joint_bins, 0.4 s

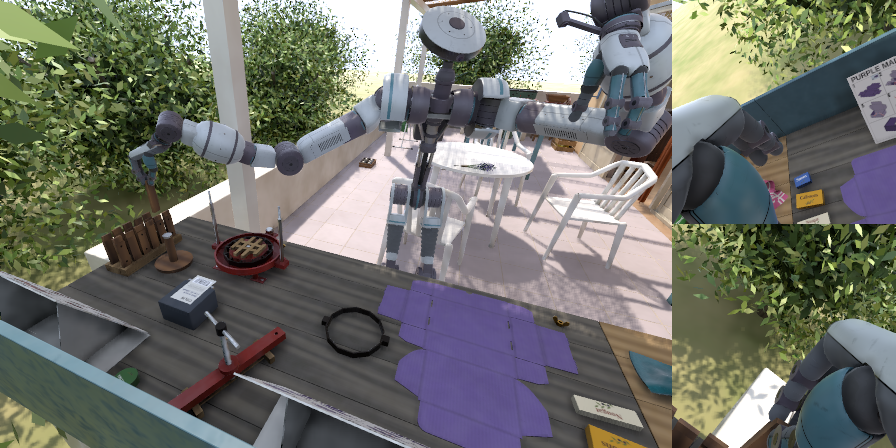R joints 46 52 42 56 -16 -79 33, 415 -1102 279, -2 -10 -100, -9 -99 10, 3, tips 22 47 153, 30 70 154, 6 70 154. L joints 102 42 -48 103 65 -109 47, 693 202 634, 0 0 -100, -100 0 0, 119, tips 21 14 152, 30 -130 154, 6 -130 154. Torso joints 541. Base. Camera 1426 -255 743, -86 -9 -49, -13 99 4

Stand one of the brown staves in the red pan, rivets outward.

117 119 137 179 163 104 76 0 128 128 128 128 128 128 128 128 128 128 128 128 128 128 128 128 255 128 128 128 128 128 128 128 128 128 128 128 128 128
